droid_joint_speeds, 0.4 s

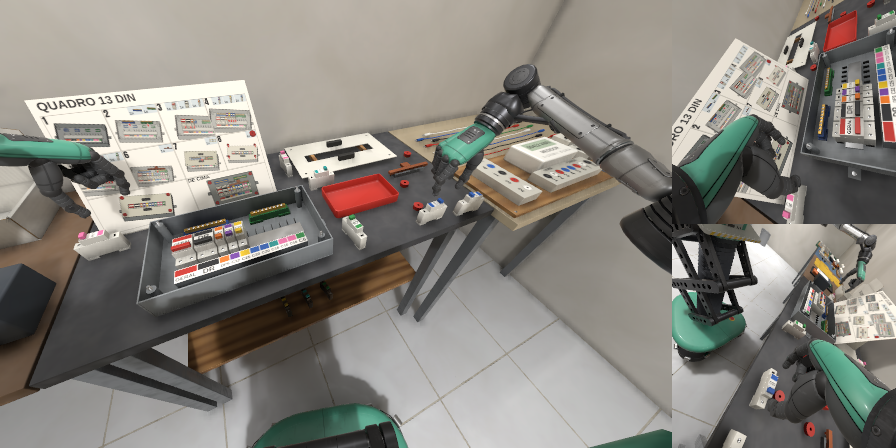R joints 84 53 -63 61 112 -104 -92, 529 -348 110, 0 -1 -100, -25 97 -1, 34, tips 15 13 124, 15 81 125, 6 43 74, -10 41 66, -22 40 59. L joints 98 80 -81 98 102 -63 -18, 525 355 152, 0 0 -100, -82 58 0, 34, tips 15 -13 124, 15 -81 125, 6 -43 74, -10 -41 66, -21 -39 59. Torso joints 233. Base. Head -9 38. Camera 145 -14 426, 68 -12 -72, -15 -99 2

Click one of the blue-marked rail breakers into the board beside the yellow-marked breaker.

[-0.09, -0.06, -0.01, -0.05, -0.04, 0.06, -0.10, 0.65, 0.000, 0.000, 0.000, 0.000, 0.000, 0.000, 0.000, 0.000, 0.000, 0.000, 0.000, 0.000, 0.000, 0.000, 0.000, 0.00, -0.01, 0.00, -0.01, 0.00, 0.00, 0.00, 0.65, 0.000, 0.000, 0.000, 0.000, 0.000, 0.000, 0.000, 0.000, 0.000, 0.000, 0.000, 0.000, 0.000, 0.000, 0.000, 0.000, 0.000, 0.000, 0.002, 0.00, 0.00]
